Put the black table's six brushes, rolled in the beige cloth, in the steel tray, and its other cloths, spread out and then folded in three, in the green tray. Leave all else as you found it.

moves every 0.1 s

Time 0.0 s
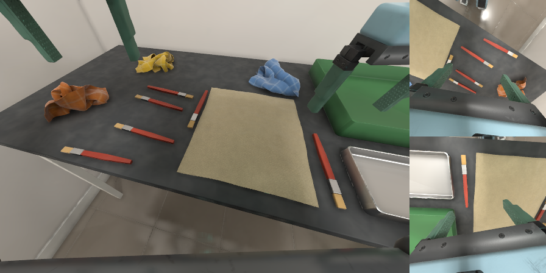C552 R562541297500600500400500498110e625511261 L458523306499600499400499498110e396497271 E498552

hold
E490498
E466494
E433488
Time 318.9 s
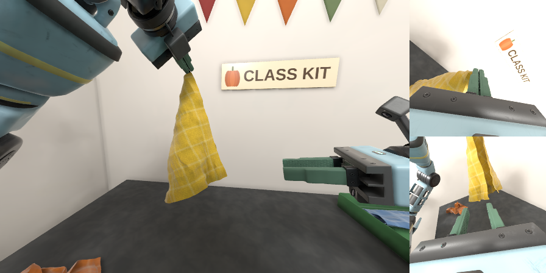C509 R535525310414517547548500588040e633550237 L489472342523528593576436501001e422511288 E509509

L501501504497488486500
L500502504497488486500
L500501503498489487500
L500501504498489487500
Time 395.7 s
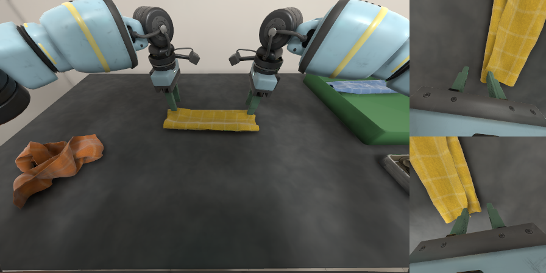C549 R538574345493600503511498599041e594524287 L475573351507600502488503401041e419522293 E500549

R501500515502500500500 L501501515503500500500
R501500512503500500500 L501501512503500500500
R502500509503501500500 L501499509503499499500
R502497504501504500500e499494499 L500496504501496499500
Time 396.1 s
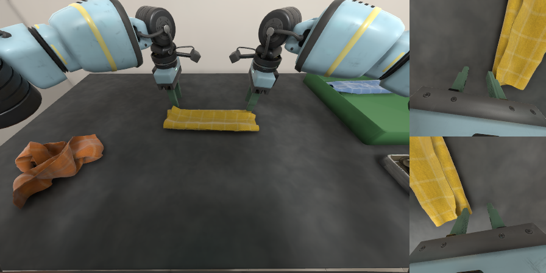C549 R539574350493600507512494599041e592524288 L476573356508599506489507401041e422523293 E500549

R501493500499508500500 L499494501499492499500
R501489498498511501500 L499490498497489499500
R501486498497514502500 L499486498496486499500
R501484497496516503500 L499484498496484499500
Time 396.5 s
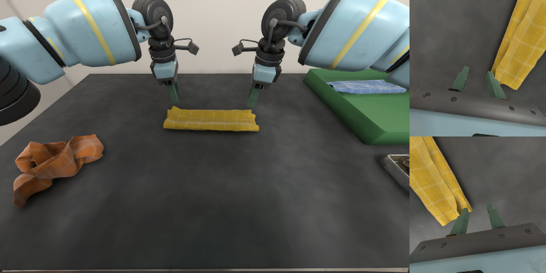C549 R539570350493600505528497596041e591521287 L475569356509600504505503400041e423521293 E500549

R500485496496516503500 L498485497496484498500
R501488497496516502500 L498488497496484498500
R500492497496516502500 L498492497496484498500
R500496497497515502500 L499496497496484499500
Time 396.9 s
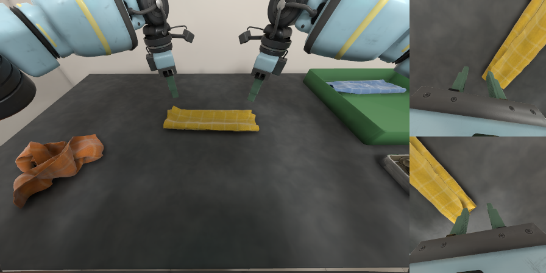C549 R539564349490599501551504586041e591519287 L474564355511599500530497405041e424519293 E500549

R500499497498514501500 L499499496497485499500
R500500495498514501500 L499500495498484499500
R500501494497515501500 L498500494497483499500e492494496
R500501494497516501500 L499501492497483499500e491494496
